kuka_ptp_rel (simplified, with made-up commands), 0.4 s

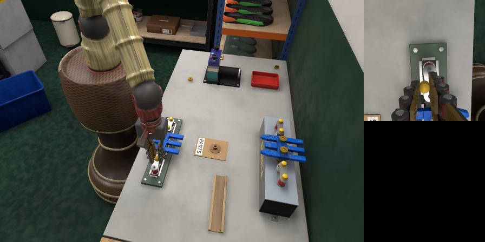R joints 53 18 35 85 1 41 -140, 389 -463 904, 2 0 -100, -100 7 -2, 14. Torso joints 222. Base. Camera 562 -970 1623, -11 69 -72, 99 16 0

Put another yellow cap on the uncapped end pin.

PTP_REL {A1 0.60, A2 -0.82, A3 0.19, A4 0.86, A5 0.00, A6 -0.22, A7 -0.60}
GRIP(0.0)
